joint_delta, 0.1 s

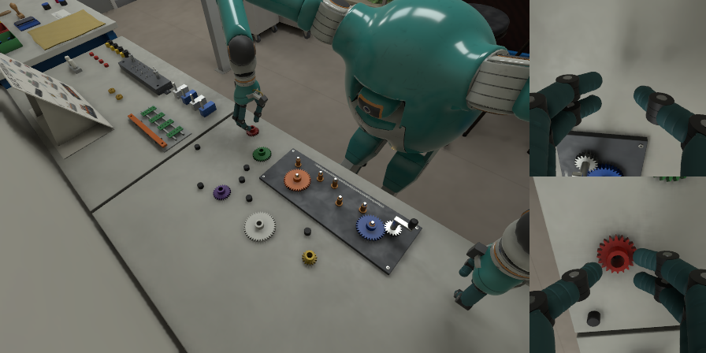R joints 135 96 -106 134 97 -73 56, 401 -269 46, 5 1 -100, 99 12 5, 27, tips 0 -22 145, 12 21 147, -12 22 146. L joints 142 111 -114 118 -77 86 38, 401 413 72, -6 0 -100, 99 11 -6, 27, tips 0 23 146, 12 -21 147, -12 -22 147. Torso joints 353. Base. Camera 747 326 639, -32 -52 -79, -77 62 -10

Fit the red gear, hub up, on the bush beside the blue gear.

R481494494502480517507499t500500500i500500500m500500500 L500500500500500500500501t500500500i500499500m500499500 B500500500
